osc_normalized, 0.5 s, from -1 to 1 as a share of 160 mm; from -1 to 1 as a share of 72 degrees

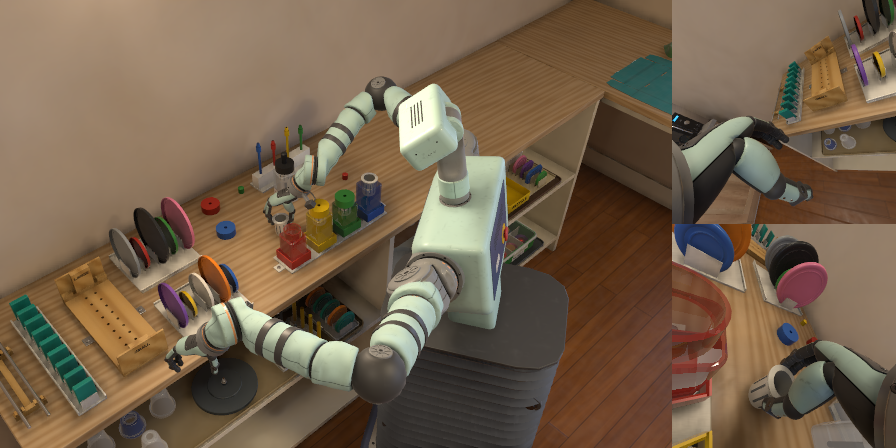R 540 -144 47, 0 0 -100, 99 16 0, 32, tips 13 15 105, 20 60 105, 5 60 105. L 485 465 201, 0 0 -100, -99 -14 0, 60, tips 13 -3 104, 20 -75 105, 6 -76 105. Base. Camera -23 1183 1361, 21 -70 -68, -96 -29 0

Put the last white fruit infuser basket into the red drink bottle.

[-0.030, 0.037, 0.487, 0.000, -0.001, 0.021, 0.60, 0.000, 0.013, -0.002, 0.003, -0.020, -0.002, 0.000, -0.015, -0.002, 0.000, 0.000, 0.000, 0.000, 0.000, 0.000, -0.50, 0.000, 0.000, 0.000, 0.000, 0.000, 0.000, 0.000, 0.000, 0.000, 0.000, 0.000, 0.000]
